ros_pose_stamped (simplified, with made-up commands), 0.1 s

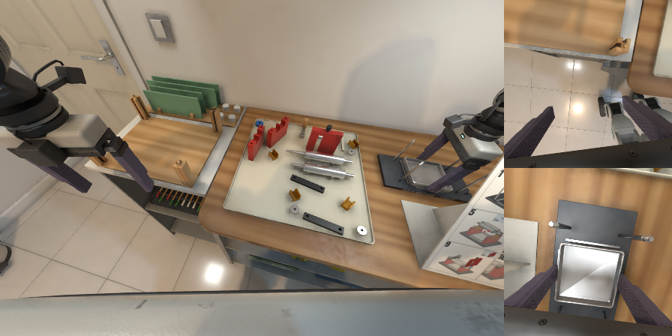R 468 -573 34, 0 -2 -100, 96 -27 1, 109. L 350 290 169, 0 0 -100, 0 -100 0, 128. Base. Camera 144 -1 494, 61 -1 -80, -2 -100 0
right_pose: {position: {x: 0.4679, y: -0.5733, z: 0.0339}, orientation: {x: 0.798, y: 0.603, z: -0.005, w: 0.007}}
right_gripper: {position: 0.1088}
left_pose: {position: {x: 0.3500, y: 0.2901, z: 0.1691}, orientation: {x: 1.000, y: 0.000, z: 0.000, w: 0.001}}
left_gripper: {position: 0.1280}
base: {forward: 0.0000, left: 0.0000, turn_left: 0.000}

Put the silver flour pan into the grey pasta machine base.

right_pose: {position: {x: 0.4679, y: -0.5732, z: 0.0300}, orientation: {x: 0.798, y: 0.603, z: -0.005, w: 0.008}}
right_gripper: {position: 0.0988}
